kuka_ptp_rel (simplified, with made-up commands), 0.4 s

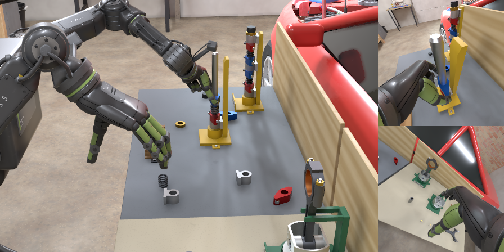R joints 126 81 -81 99 91 -98 18, 399 -447 379, 0 0 -100, 100 0 0, 96, tips 15 -12 123, 21 106 124, 4 106 125, -13 107 122, -28 104 102. L joints 106 40 -115 96 58 -92 158, 587 297 152, 49 -1 -87, 0 -100 1, 45, tips 15 -6 125, 15 -87 126, 6 -45 63, -11 -43 56, -22 -42 51. Torso joints 331. Base. Camera 491 -1196 816, 1 89 -46, 100 -2 -2

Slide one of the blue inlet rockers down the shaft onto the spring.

R: PTP_REL {A1 -0.05, A2 -0.02, A3 -0.03, A4 0.02, A5 -0.02, A6 0.06, A7 0.03}
L: PTP_REL {A1 -0.44, A2 -0.39, A3 -1.52, A4 -0.15, A5 -0.28, A6 1.33, A7 1.22}
L: GRIP(31.4)
L: SET_thumb({thumb_x -0.8, thumb_y 18.9, thumb_z 1.1})
L: SET_index({index_x -1.7, index_y -18.4, index_z 1.0})
